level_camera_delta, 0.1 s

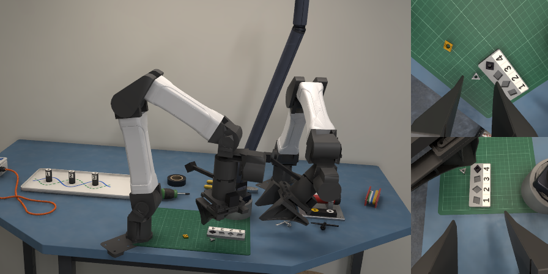R 176 585 1190, -62 79 2, -6 -8 99, 68. L 45 610 1175, -2 100 6, 85 -2 53, 44. Camera 669, 2 31 95, 100 -5 0

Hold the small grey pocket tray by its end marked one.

R479513501499506500500 L496498502501508503495
